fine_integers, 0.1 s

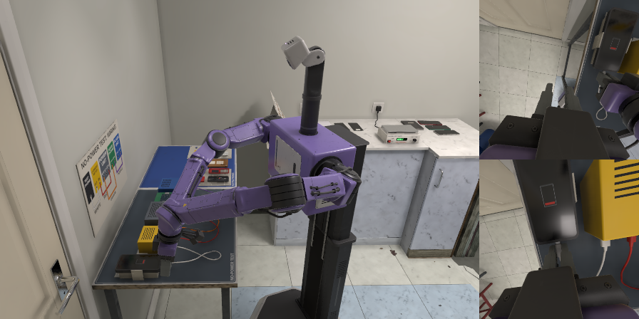R 603 28 50, 17 -8 -98, -33 -94 2, 11. L 620 169 154, 17 -6 -98, -33 -94 0, 27. Base. Camera 675 987 944, -30 -83 -46, -94 34 0
60343,2819,5035,30337,-5118,2775,1126,62046,16899,15427,30562,-5249,2717,2676,0,0,0

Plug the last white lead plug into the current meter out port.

61243,2521,5019,30324,-5131,2875,37,62137,16865,15379,30564,-5250,2696,2676,1,0,-5
